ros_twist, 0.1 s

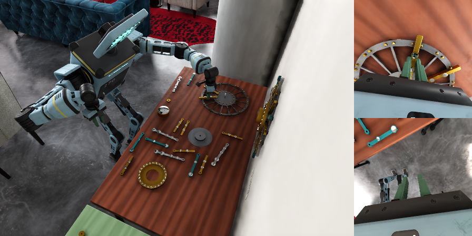R 356 -344 198, 1 0 -100, 0 -100 0, 26. L 653 336 27, 0 0 -100, -63 78 0, 11. Base. Camera 1160 -760 1120, -39 55 -74, 82 58 0

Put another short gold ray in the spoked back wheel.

right_twist: {linear: {x: 0.000, y: 0.000, z: 0.000}, angular: {x: 0.00, y: 0.00, z: 0.00}}
right_gripper: {position: 0.026}
left_twist: {linear: {x: 0.002, y: 0.001, z: -0.024}, angular: {x: 0.00, y: 0.00, z: 0.00}}
left_gripper: {position: 0.000}
cmd_vel: {linear: {x: 0.000, y: 0.000}, angular: {z: 0.00}}
